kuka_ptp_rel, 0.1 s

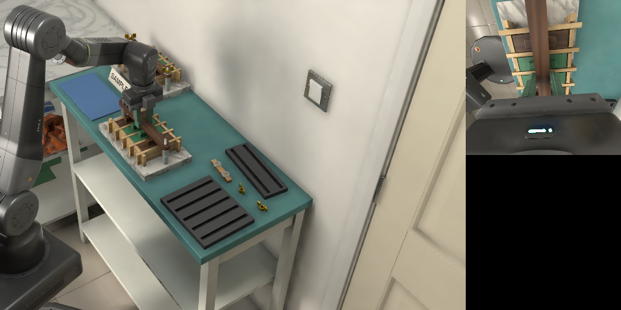R joints -8 32 84 0 64 -66, 554 3 95, 0 1 -100, 96 -28 0, 27. Torso joints 399. Base. Camera -471 -981 1234, 63 40 -66, 59 -80 7

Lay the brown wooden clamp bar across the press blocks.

PTP_REL {A1 0.03, A2 0.04, A3 -0.06, A4 0.20, A5 0.19, A6 -0.21}
GRIP(42.0)
